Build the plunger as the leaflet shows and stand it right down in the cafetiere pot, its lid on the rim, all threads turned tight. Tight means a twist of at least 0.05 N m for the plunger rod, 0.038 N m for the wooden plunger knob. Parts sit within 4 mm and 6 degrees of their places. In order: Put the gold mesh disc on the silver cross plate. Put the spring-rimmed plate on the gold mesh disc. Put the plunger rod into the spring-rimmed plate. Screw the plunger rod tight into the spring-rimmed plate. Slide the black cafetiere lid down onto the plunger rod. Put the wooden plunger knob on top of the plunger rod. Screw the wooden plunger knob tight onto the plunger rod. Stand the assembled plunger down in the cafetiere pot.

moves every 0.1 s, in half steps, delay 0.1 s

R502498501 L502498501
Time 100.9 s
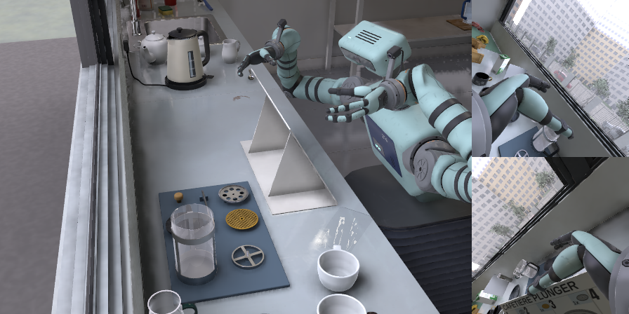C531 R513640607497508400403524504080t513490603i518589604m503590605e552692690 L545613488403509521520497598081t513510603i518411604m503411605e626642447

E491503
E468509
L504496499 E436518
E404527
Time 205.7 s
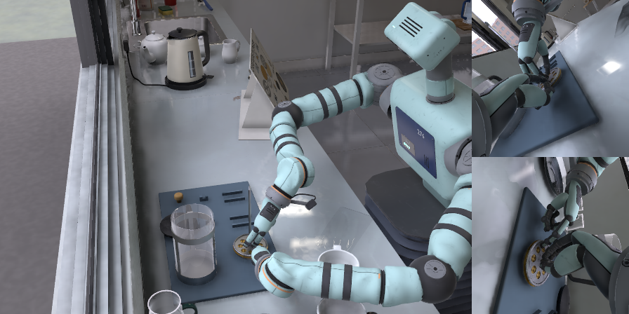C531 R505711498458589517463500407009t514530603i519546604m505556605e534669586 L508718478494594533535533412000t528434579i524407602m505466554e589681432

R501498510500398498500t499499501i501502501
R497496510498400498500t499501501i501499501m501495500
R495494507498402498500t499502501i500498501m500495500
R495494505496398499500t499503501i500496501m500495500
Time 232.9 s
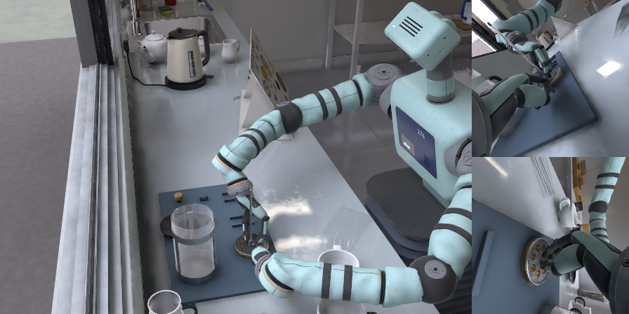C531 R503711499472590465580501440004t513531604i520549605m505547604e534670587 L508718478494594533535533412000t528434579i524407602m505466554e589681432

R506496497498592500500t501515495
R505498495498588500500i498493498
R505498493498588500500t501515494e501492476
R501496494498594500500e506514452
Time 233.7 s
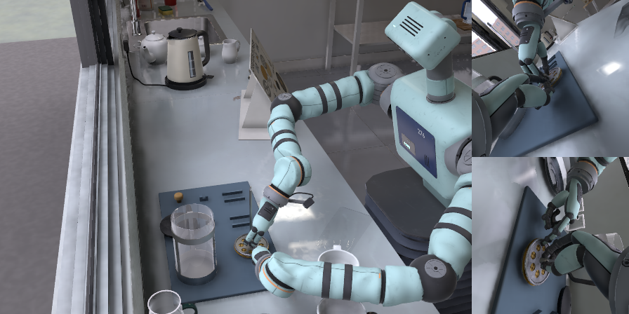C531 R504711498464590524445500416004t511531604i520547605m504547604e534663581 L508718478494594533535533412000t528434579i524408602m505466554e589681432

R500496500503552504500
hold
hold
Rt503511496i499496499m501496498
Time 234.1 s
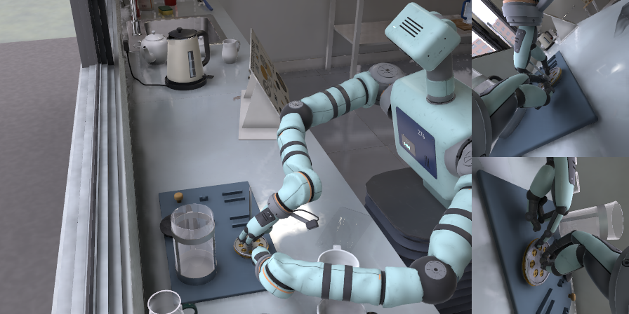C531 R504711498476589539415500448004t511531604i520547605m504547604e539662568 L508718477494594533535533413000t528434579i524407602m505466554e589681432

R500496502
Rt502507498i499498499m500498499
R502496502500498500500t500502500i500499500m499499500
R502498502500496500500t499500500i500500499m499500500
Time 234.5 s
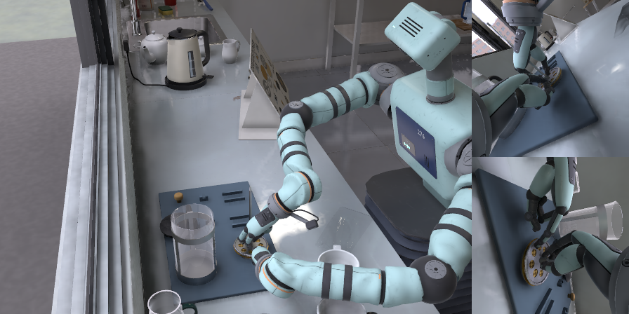C531 R504711498476589539415500448005t512530604i520548605m505548605e539662568 L508718478494594533535533412000t528434579i524408602m505466554e589681432

R502498502500496500500t499499500i500501500m499501500
R501498504500480500500t499499500i500502500m500502500
R503496504500440500500t500498499i500503500m500503499
R505498507500408498500t500496499i500505500m500505500e470500591
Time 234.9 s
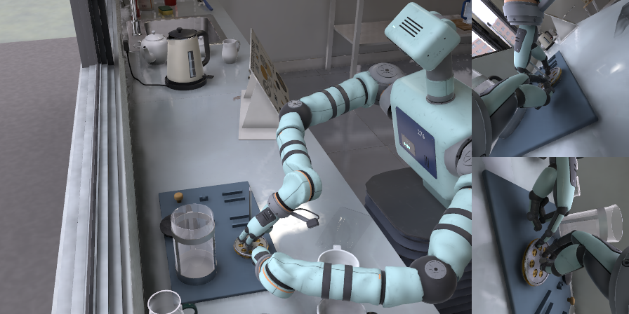C531 R504711498473589537419500441008t511528605i520549605m504549605e538662570 L508718477494594533535533412000t528434579i524407602m505466554e589681432

R505498511500392498500t501495499m501504500
R503498510498392500500t501497500m501503501
R503498508498400500500e489492565
R501498508500408498500m500500501e495488540
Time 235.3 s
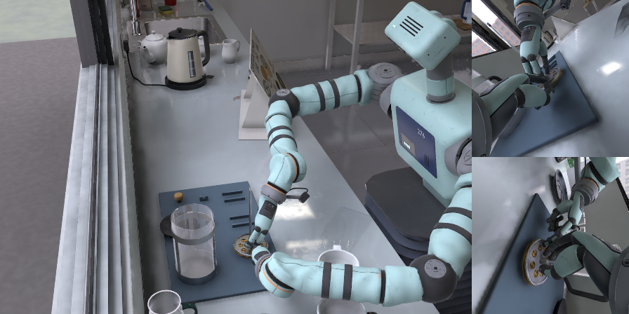C531 R504711498455589509482501402017t512524604i520554605m505554605e532662590 L508718478494594533535533412000t528434579i524408602m505466554e589681432

R497498508498414498500t500504500i500496500m500495500e499516520 Li500505501
R495496507498414500500e506556499
R495496507498412500500t500504500m500494499e512562469
R497498506498404498500t500503500i500496500m500495499e515538433 Li500506502
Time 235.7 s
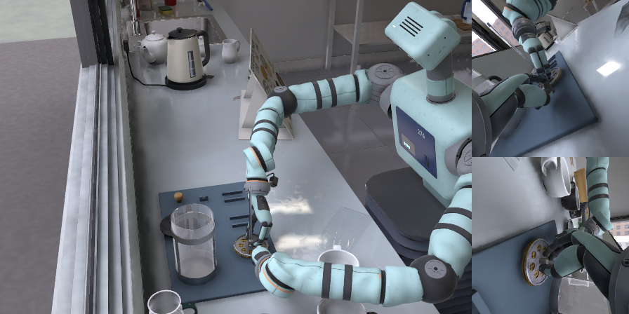C531 R504711499460589479548502412012t512526604i520551605m505551605e532665595 L508718478494594533535533412000t528434579i524408601m505466554e589681432

R499498504498404498500t500503500i500496500m500497500 Li499507502
R502498502498438498500t500503500i500501500m500501500
R504498503500484500500t501504499i499499499m500498499
R504498503502542500500t501510496i499496498m500495497
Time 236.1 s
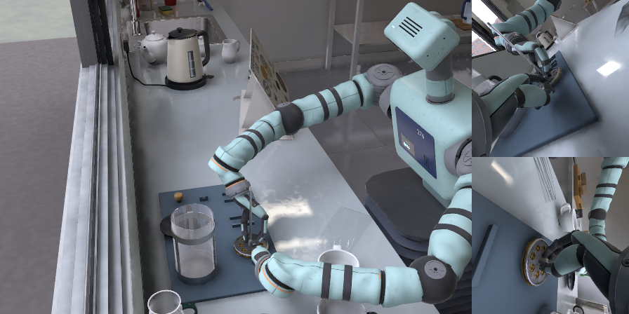C531 R504711498481589459590499457008t512528605i520549605m505548605e535669581 L508718477494594533535533412000t528434579i525408601m505466554e589681432

R504498501502586500500t501510496
R506496499500598502500t501511496i499494498 Li499507503
R506496499498594500500i499493498m499494498
R506496497498590500500t502513496 Li499507503
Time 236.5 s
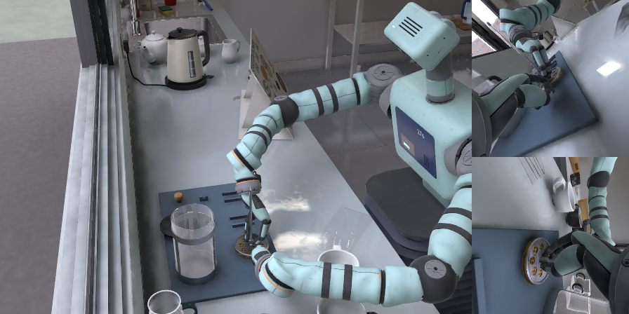C531 R503711498462589475558502419005t512530603i520549605m506547604e532668594 L508718478494594533535533412000t528434579i524408602m505466554e589681432

R507498495498588500500e498476486 Li499506502
R503498494498588500500i498493498m500495497
R499496494498598500500t503514495m500495497
R497496494500608502500
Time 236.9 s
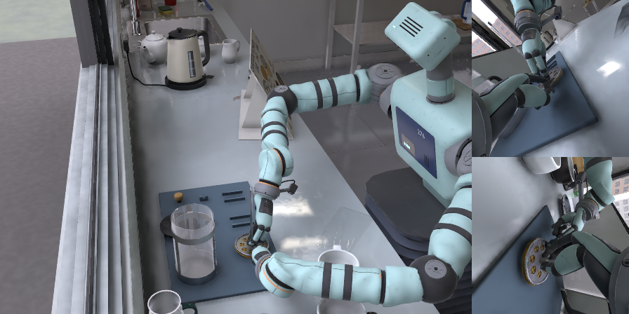C531 R504711498456589504494501400004t511530604i520547605m505545604e532661592 L508718478494594533535533412000t528434579i524408602m505466554e589681432

R497496494500614502500 Li499505502
R497496496500612502500
R498496498501576504500e533494416
R500496500501530504500
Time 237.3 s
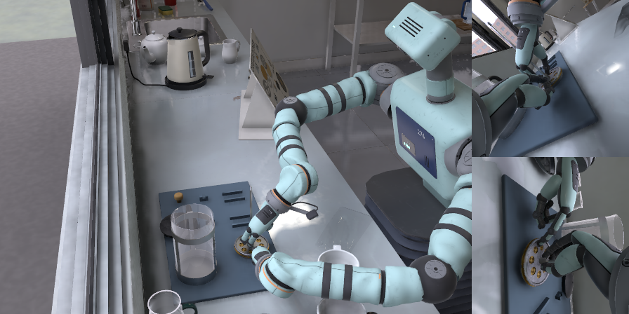C531 R504711498473590535422501437004t510529604i519547605m505545604e537662572 L508718478494594533535533412000t528434579i524407602m505466554e589681432

Rt505514495i499496498m500495498
Rt505511497i500497499m500496499
hold
hold
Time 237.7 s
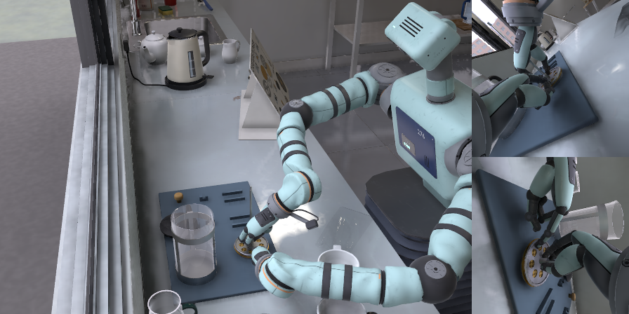C531 R504711498477589538415500448004t511529604i520547604m505546605e539661568 L508718478494594533535533412000t528434579i524408602m505466554e589681432

Li500506502
R500498502
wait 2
Rt504510497i499497499
R500496502t502504499i499499500m500498499
Rt500499500i500501500m500501500
Rt500499500i500501500
Rt500499500i500502500m500502500
Rt500498500i500503500m500503500
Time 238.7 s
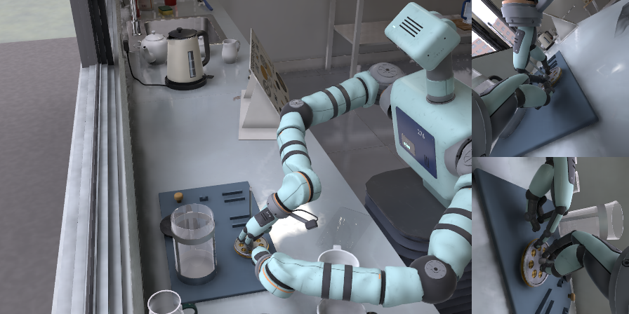C531 R503711498476589539415500448008t511527605i520548605m505547605e539661568 L508718478494594533535533413000t528434579i524408602m505466554e589681432

R502498502t501496500i500505500m500505500
Rt501491499i500509500m500511500
Rt501494500i500508500
Rt501496500
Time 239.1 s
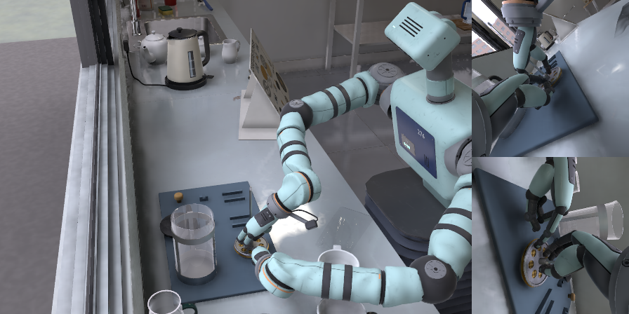C531 R503711498476589539415500448017t511523605i520553605m505553605e539661567 L508718478494594533535533413000t528434579i524408602m505466554e589681432

hold
Rt501500500
Rt501500500i500502501m500501500 Li500507501
R502496502500494500500t501496500i500505501m500505500 L502500500
R502494502500484500500t500496500i500505500 L502496498
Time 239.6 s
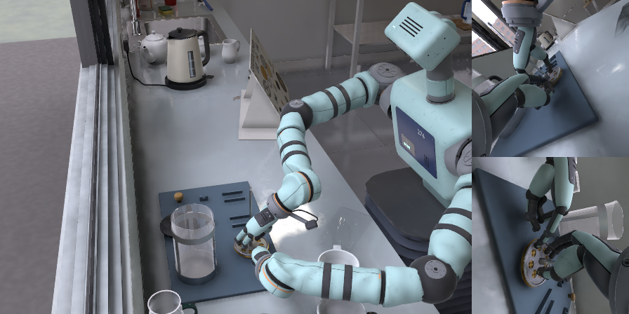C531 R503711498476589539415500448027t512519604i520558605m505559605e539661567 L508718478494594533535533413000t528434579i524408602m505466554e589681432

R503494504500468500500i500504500m500503500 L504492497
R505492505500454500500 L504490497
R517484492500460500500 L502488498i499503502
R533474480498476500500 L502486498
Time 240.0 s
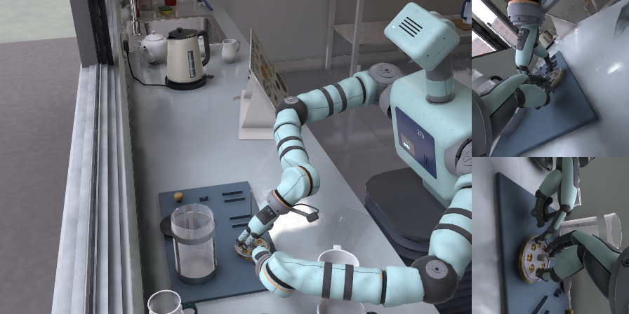C531 R503711498468589533429500430035t513516604i520564605m505564605e536661574 L509717477494594532535532412000t528434579i524412602m505466554e589680431

R544468474 L505484495i500499500
R550468476496500499500t500499500i500501500m500501500 L505484493i500496499
R554476505486508496500t500493500i501507500m500507500e497488508 L503482490i499497499
R555484542476516495500t500488500i502516500m500512500 L501478492i499493498
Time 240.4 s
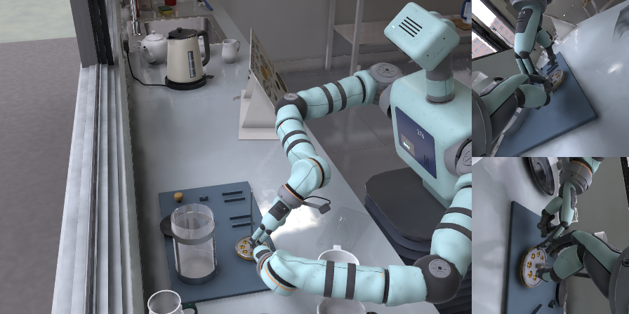C531 R511705493465589528436499423035t513515604i518562605m505564605e536658573 L509715475494594532535532412000t528434579i525415604m505466554e590679430

R545490573469522494500t500483500i501518500m500516500 L504476488i500496498
R539498588461526493500t500484500i500517499m500517500 L504474484500498500500i500497499
R519500583459528491500t500485499m500515500 L504474482502496502500
R495500568461530491500 L504476484502492502500
